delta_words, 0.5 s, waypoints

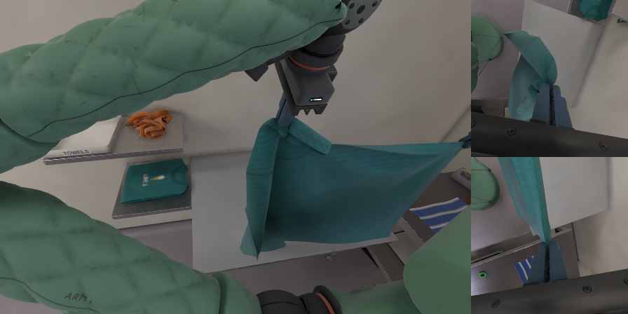R 592 330 429, -5 94 33, -14 -33 93, 4. L 93 215 348, -6 94 33, -15 -33 93, 4. Base. Camera 966, 1 67 74, 100 -2 0

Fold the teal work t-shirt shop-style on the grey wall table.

R left 1 down 58 away 5 tipnear 9 tipright 1 close 1 L left 1 down 58 away 5 tipnear 9 tipright 2 close 4 B500500500
